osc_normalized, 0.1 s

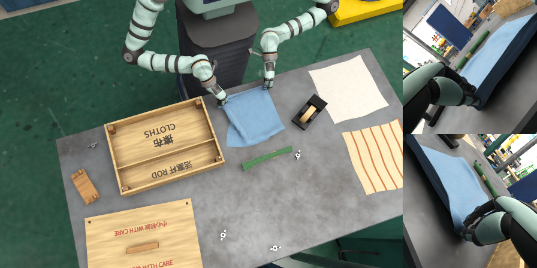R 361 -105 880, 10 4 -99, 90 41 11, 0, tips 13 38 103, 18 50 105, 3 39 104. L 354 111 881, 33 -7 -94, -92 20 -33, 0, tips 12 -36 106, 19 -43 106, 2 -41 106. Base. Camera 849 -361 2091, -29 10 -95, 31 95 1

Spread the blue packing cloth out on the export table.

[-0.011, 0.000, -0.020, -0.002, 0.008, -0.015, 1.00, 0.000, 0.000, 0.000, 0.000, 0.000, 0.000, 0.000, 0.000, 0.000, -0.010, -0.001, -0.019, -0.003, -0.003, 0.000, 1.00, 0.000, 0.000, 0.000, 0.000, 0.000, 0.000, 0.000, 0.000, 0.000, 0.000, 0.000, 0.000]
